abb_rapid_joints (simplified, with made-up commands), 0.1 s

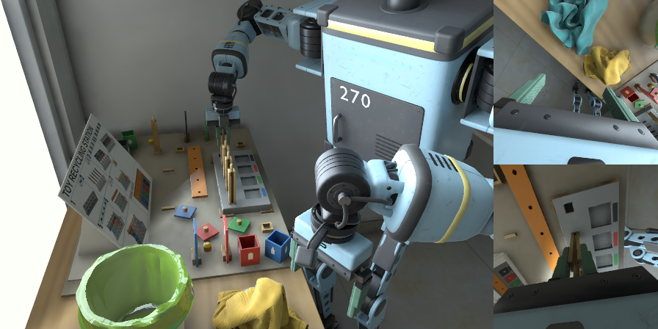R joints 94 103 -115 131 -112 63 -26, 219 -459 133, 0 0 -100, -86 51 0, 19. L joints 92 37 -74 86 80 -98 47, 535 227 269, 0 0 -100, 0 -100 0, 110. Torso joints 491. Base. Camera 908 465 771, -55 -64 -54, -76 65 1
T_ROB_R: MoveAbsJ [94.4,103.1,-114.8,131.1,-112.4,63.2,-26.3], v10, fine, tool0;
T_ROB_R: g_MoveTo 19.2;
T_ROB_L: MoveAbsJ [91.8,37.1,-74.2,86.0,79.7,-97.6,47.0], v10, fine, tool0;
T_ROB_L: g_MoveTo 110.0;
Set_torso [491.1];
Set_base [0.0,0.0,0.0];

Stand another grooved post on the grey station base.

T_ROB_R: MoveAbsJ [93.8,102.4,-115.5,130.4,-113.0,62.1,-25.9], v50, fine, tool0;
T_ROB_R: g_MoveTo 0.3;
Set_base [-0.2,-0.1,0.0];
